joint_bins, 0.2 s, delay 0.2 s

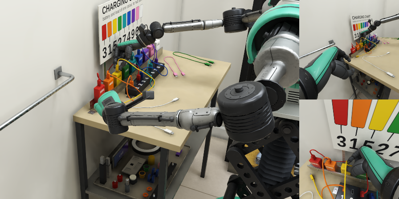R joints 62 32 -68 70 56 -34 53, 670 -86 115, 11 53 -84, 99 -9 7, 0, tips 12 35 125, 16 56 126, 7 45 63, -10 43 56, -22 41 50. L joints 26 84 -45 97 163 -41 -69, 455 297 163, 6 -62 -78, -79 45 -42, 15, tips 15 -26 124, 15 -68 125, 6 -43 74, -10 -40 66, -21 -39 59. Torso joints 309. Base. Camera 15 1126 744, 33 -80 -50, -91 -40 4

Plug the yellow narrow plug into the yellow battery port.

128 128 128 128 128 128 128 0 127 119 133 126 137 134 128 128 127 128 128 128 128 128 128 128 128 128 128 128 128 128 40 128 128 128 128 128 128 128 128 128 128 128 128 128 128 128 128 128 128 128
